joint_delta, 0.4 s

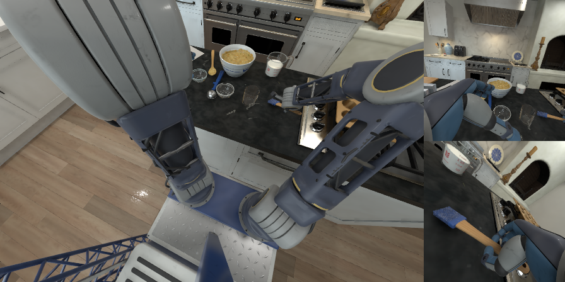R joints 23 35 35 119 -109 40 131, 733 -149 54, 15 0 -99, 83 -55 13, 6, tips 16 26 90, 15 50 92, 6 38 53, -9 36 47. L joints 56 -3 0 129 78 69 -58, 535 278 308, 39 -75 -54, -91 -40 -10, 81, tips 13 10 103, 18 -89 104, 3 -89 105, -11 -90 102. Torso joints 532. Camera 122 26 619, 44 19 -88, 39 -92 0

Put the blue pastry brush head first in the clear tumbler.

R492447501447571481250494t500504498i501494497m500500500r500499500 L500500500500500500499500
